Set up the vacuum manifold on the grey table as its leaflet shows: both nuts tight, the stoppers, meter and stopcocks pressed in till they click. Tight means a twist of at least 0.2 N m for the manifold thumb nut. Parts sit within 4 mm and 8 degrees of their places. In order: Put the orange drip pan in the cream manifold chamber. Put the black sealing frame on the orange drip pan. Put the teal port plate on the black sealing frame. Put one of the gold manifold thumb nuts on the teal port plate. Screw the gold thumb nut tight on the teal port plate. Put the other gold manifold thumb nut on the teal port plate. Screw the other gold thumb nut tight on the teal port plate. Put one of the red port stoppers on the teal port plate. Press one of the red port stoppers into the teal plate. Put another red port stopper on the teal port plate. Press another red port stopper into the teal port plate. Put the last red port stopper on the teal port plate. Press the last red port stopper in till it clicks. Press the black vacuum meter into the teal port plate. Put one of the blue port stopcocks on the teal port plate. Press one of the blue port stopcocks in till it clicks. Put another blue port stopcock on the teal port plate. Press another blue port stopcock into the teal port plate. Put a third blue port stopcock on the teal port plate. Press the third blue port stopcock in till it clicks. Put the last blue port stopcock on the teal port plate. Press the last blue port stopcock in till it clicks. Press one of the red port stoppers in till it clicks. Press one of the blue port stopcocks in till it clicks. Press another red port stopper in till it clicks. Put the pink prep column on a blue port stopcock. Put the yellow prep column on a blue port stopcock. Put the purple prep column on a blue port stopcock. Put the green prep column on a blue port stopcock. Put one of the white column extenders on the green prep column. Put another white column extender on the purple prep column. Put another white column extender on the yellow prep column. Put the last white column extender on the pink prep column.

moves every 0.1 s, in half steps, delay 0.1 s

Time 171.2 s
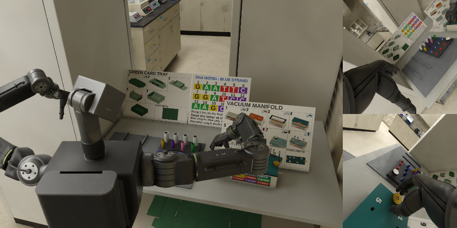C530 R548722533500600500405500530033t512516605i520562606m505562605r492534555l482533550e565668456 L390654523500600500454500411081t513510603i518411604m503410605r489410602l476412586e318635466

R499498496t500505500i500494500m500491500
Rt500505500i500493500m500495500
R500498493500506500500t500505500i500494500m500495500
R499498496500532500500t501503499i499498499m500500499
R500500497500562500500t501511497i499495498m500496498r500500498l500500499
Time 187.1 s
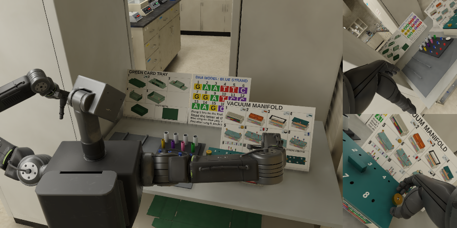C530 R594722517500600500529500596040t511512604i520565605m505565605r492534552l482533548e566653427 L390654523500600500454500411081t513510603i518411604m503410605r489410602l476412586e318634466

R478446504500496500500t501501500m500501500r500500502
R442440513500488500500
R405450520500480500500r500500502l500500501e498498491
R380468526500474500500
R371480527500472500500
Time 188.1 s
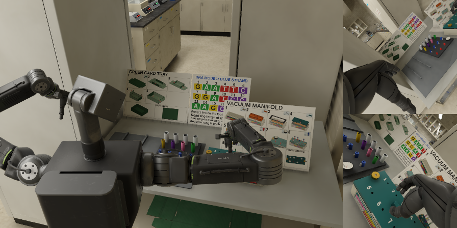C530 R554711526500600500499500600040t513513604i520565605m505566605r492534555l482533550e567654429 L390654523500600500454500411081t513510603i518411604m503410605r489410602l476412586e318634466

R367506528500472500500
R367508528501472502500
R367512528501472502500
R368516527501472502500
R371524527501472502500
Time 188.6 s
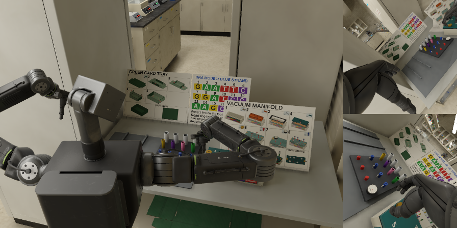C530 R524713533500600500478500597040t513513604i520565605m505566605r492534555l482533550e567664444 L390654523500600500454500411081t513510603i518411604m503410605r489410602l476412586e318634466

R376538527501472502500e475560588
R386552524500474500500e468558585
R416570517500482500500
R448576511500490500500
R477558502501496502500
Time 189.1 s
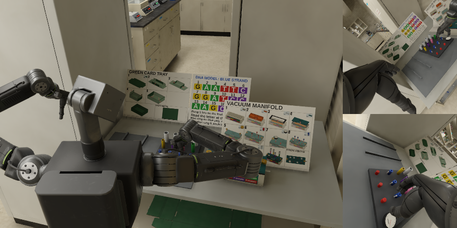C530 R500724539500600500460501592040t513513604i520565605m505566605r492534555l482533550e562677462 L390654524500600500454500411081t513510603i518411604m503410605r489410602l476412586e318634466

hold
hold
hold
hold
hold
hold
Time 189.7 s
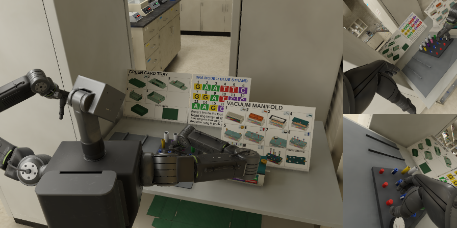C530 R498729539500600500459500591040t513513604i520565605m505566605r492534555l482533550e560681464 L390654523500600500454500411081t513510603i518411604m503410605r489410602l476412586e318634466

R500500500
hold
R502500499
R502500499
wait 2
R498520497t500503500i500498500m500498500
R498540497t500505500i500496500m500496500
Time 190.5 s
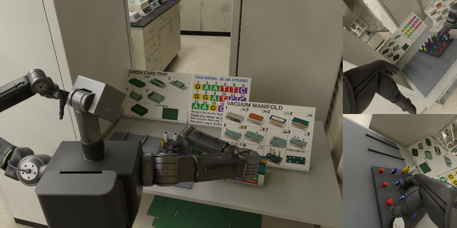C530 R498730540500600500459500591040t513513604i520565605m505566605r492534555l482533550e560681464 L390654523500600500454500411081t513510603i518411604m503410605r489410602l476412586e318634466

R498548497m500496500
R500542497t500504500i500496500m500496500
R499524498t500504500i500496500m500496500
Rm500496500
Rt500504500i500497500m500496500
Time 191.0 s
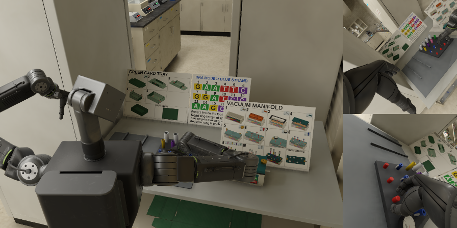C530 R498738539500600500459500591030t513518604i520560605m505561605r492534555l482533550e559684464 L390654524500600500454500411081t513510603i518411604m503410605r489410602l476412586e318634466

Rt500504500i500496500m501496500
Rt500504500m501496500
Rt500504500i500497500m500496500
Rt500504500i500497500m500496500
Rt500504500i500497500m500496500
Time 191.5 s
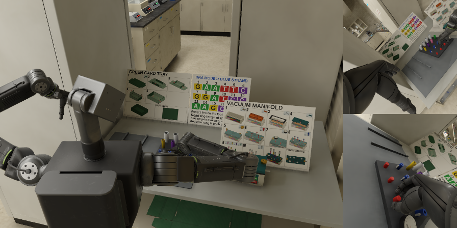C530 R498738539500600500459500591018t513524604i520555605m506555605r492534555l482533550e559684464 L390654523500600500454500411081t513510603i518411604m503410605r489410602l476412586e318634466

Rt500504500i500496500m500496500
Rt500504500i500496500m500495500
Rt500499500i500496500m500495500
Ri499496500m500497500
Ri499496501m500501500
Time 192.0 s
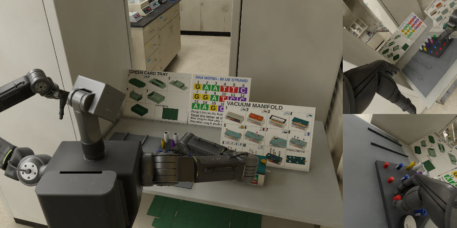C530 R498738539500600500459500591008t513528605i520549605m506548605r492534555l482533550e559684464 L390654523500600500454500411081t513510603i518411604m503410605r489410602l476412586e318634466

Ri500496501
Ri500495500
Rt500503500i500499499m500498500l501498499
Rt500504499
hold
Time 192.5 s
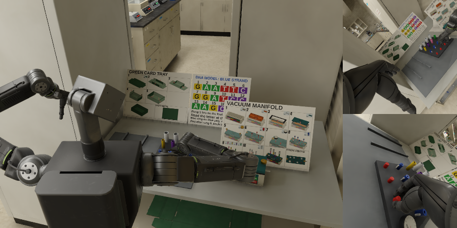C530 R498738539500600500459500591009t513525605i520545606m506549606r492534555l482533550e559684464 L390654523500600500454500411081t513510603i518411604m503410605r489410602l476412586e318634466

Rl501499500
Rm500498499l501499500
Rt500502500
hold
hold
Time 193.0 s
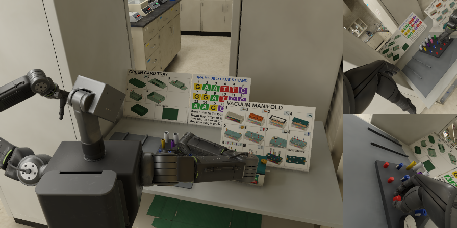C530 R498738539500600500459500591008t513527604i520547606m506548606r492534555l483530549e559684464 L390654523500600500454500411081t513510603i518411604m503410605r489410602l476412586e318634466

hold
hold
Rt500506499i499497499m499497499l499502501
Rt501511497i499495498m499495498r499500498l499502500
Rt501513496i499494498m499494497l500501498
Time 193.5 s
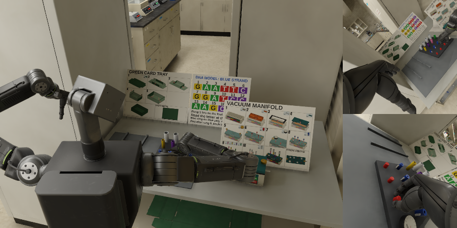C530 R498738539500600500459500591007t513527605i520546606m506547606r492534555l483531549e559684464 L390654523500600500454500411081t513510603i518411604m503410605r489410602l476412586e318634466

Rr500500497
Ri498494498m500494497l501500498
Rr500500498l501500498
Rr500500498l501500498
Rt500512496r500500498l501499501
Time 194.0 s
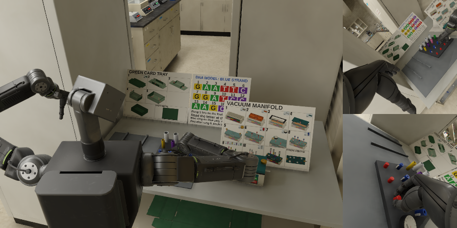C530 R498738539500600500459500591005t513529604i520546605m505547605r492534552l483532547e559684464 L390654523500600500454500411081t513510603i518411604m503410605r489410602l476412586e318634466

hold
Ri499493497
Rl501500502
hold
Ri498494498
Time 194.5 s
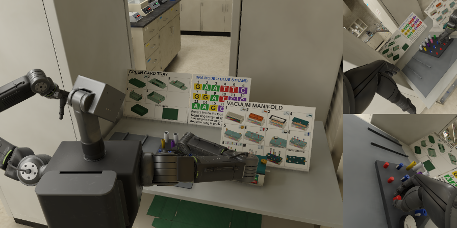C530 R498738539500600500459500591005t513529604i520545605m505547605r492534551l484531548e559684464 L390654523500600500454500411081t513510603i518411604m503410605r489410602l476412586e318634466

hold
hold
hold
hold
R500484497
R500464497
